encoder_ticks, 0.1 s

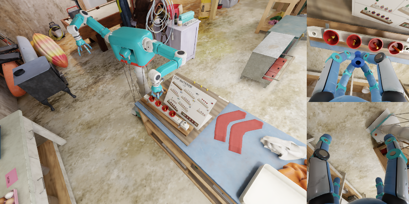R joints -5 127 23 118 131 -84 -54, 310 -374 1236, 1 1 -100, 1 100 1, 126, tips 0 -73 123, 72 0 123, 0 72 123, -72 0 123. L joints 18 86 -12 102 -92 95 149, 374 527 1056, 1 -1 -100, -65 76 -1, 21, tips 0 17 123, 17 0 123, 0 -17 123, -17 0 123. Torso joints 540. Base. Camera 923 964 1849, -46 -42 -78, -53 83 -14
1994,3498,2315,3395,3534,1088,1430,126,0,-73,123,72,0,123,0,72,123,-72,0,123,2251,3029,1909,3206,1005,3123,3739,21,0,17,123,17,0,123,0,-17,123,-17,0,123,540,0,0,2048

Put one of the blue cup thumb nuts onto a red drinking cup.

1993,3499,2315,3394,3535,1088,1430,126,0,-73,123,72,0,123,0,72,123,-72,0,123,2274,3011,1886,3106,983,3120,3747,6,0,11,121,11,-1,121,3,-9,119,-10,-2,120,540,0,0,2048
